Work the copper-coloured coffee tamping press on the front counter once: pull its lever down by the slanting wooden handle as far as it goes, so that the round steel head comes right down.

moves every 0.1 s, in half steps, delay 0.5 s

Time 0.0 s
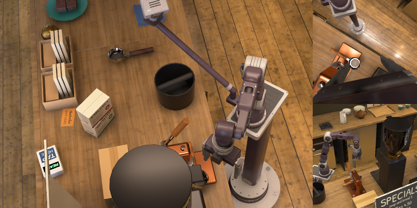C558 R524911436500600500581500442110e553843491

hold
R499510510499494502500
R500526527493484505486
R496542550491472508500
R491554571489466509489
R481556585488464511500
R472550593486464509489
R461540593488462511500
R448530593489462509489
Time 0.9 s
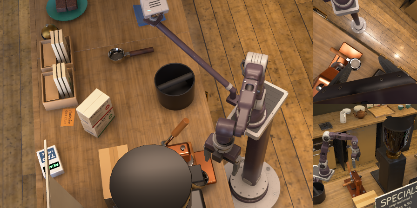C558 R524916441498600496587500450096e555841498

R436526585489464509500
R426528576489464512500
R424542556489464512500
R431558533491464511500
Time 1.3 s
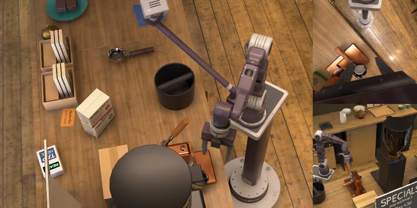C558 R518926458493599485597503474074e560839514

R443568511491468511500
R461566495492472509497
R478552489496482507500
R491536489499492504500
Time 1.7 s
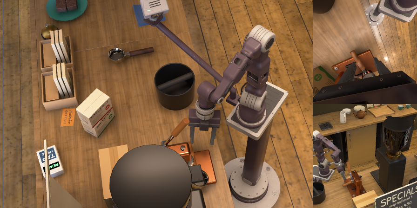C558 R505933473492596474600508499063e559840517

R497520492
hold
hold
hold
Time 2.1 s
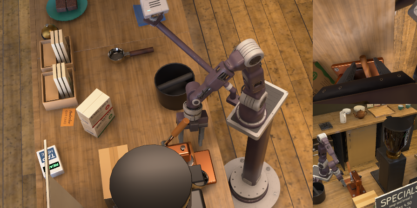C558 R497945474492594467597514518062e547841502

hold
hold
R500500500500500500460
R500500500500500500460
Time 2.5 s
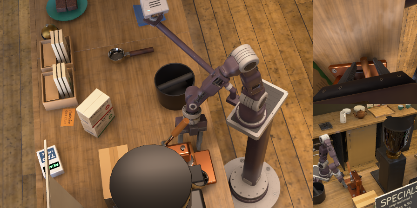C558 R497948473492594467597515518060e546842500

R500500500500500500460
hold
hold
R500500500500500500460
R500500500500500500476
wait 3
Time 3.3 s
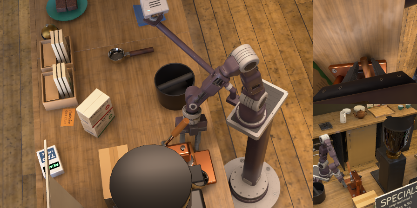C558 R497948473492594467597515518024e546842500

R502500501
R509500502501500496500
R516498503501500490500
R524498503503498479500
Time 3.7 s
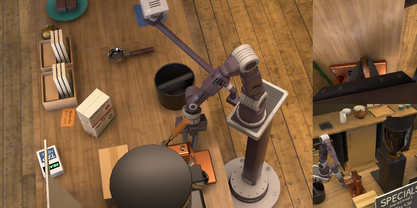C558 R496948473492594467597515518023e546842500

R527498502504500469537
R524498503506500463500
R520500502503502466500
R513500501503500479500
R504500501499500492500
hold
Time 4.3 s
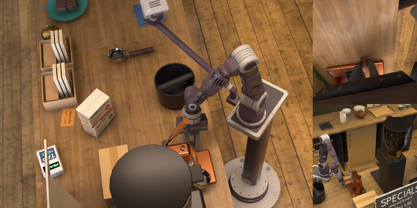C558 R500948473501595470598505519023e543843498

R500500500
hold
hold
R499498502500502500500
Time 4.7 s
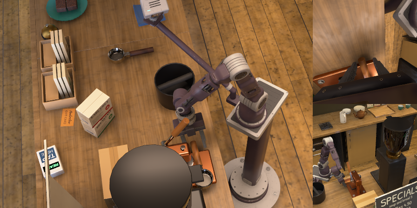C558 R504948474520594473597485519060e538845494

R496486505502512501500
R493472508502524501500
R491452511503532503500
R488440514503536503500
R490432515503540503500
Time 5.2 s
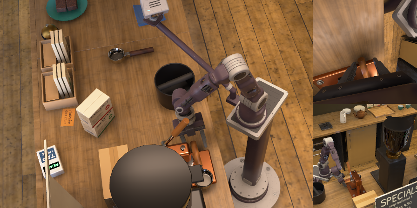C558 R504948474520594472597485519060e538845494

R492432515504540501500
R499430513504540501500
R503430508503540503500
R510430504503540503500
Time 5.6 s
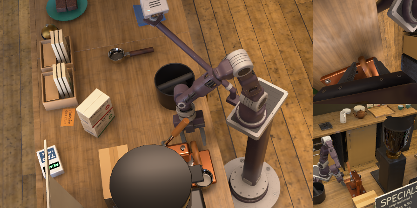C558 R502941476514595471599486502060e545842501

R514432496503540503500
R516434490503540503500
R519436485504540501500
R518436476504540501500
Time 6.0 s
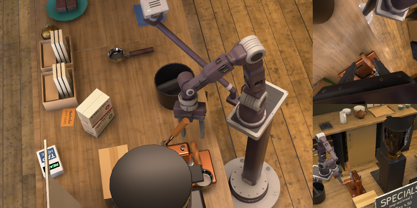C558 R501927478504596471596488474060e556840514

R514438469503540503500
R506440466502540501500
R496442465502540501500
R485442463504540501500
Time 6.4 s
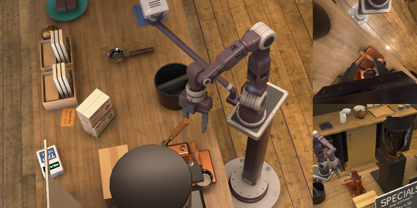C558 R504913478494596474585491448060e563840524

R474446463504538501500
R464450466503538503500
R456456472503540503500
R453466478503540503500
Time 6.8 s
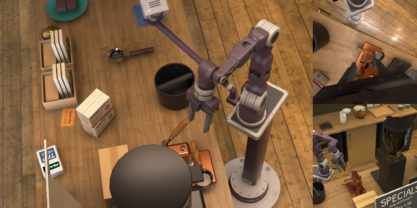C558 R506900472485597479567494426060e565840523

R458480484503538503500
R467492489502534504500
R477498496502526504500
R489500498500516503500
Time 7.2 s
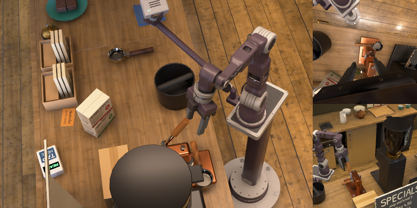C558 R500889465479597487545497411060e559839513

hold
R498500499
hold
hold
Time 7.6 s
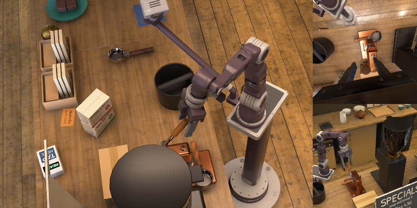C558 R493885462475597495521500402060e554840505

R498504499500500500481
R497506500500500500460
R497504500500500500460
R500502500500500500460
R500500500500500500467
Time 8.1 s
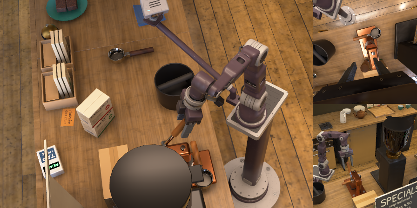C558 R492885462474596496516500401060e553840505

hold
hold
R503502503
R513508503500500503500
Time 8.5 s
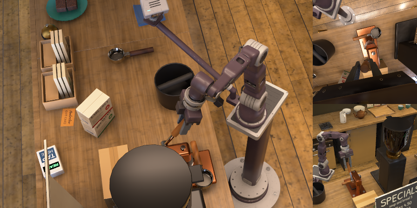C558 R491886462474596496516500401023e553840505

R526518507499500504500
R540534509499500504500
R550546509500500506500
R552556511500500506500
R549562511500500503500
